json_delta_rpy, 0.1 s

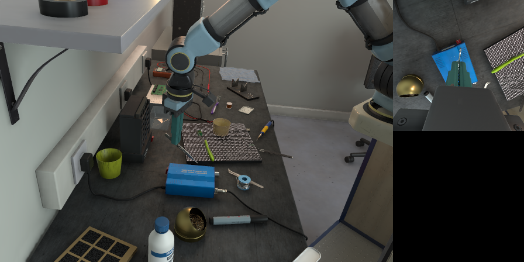R 610 -492 147, -5 -9 -99, -93 -35 8, 1. Camera 1099 95 616, -60 -62 -50, -75 66 8

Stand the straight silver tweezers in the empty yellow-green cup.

{"arm": {"position": {"x": 16.1, "y": -18.8, "z": 2.6}, "rotation": {"roll": -3.0, "pitch": -0.7, "yaw": -0.5}, "grip": 0.00}}
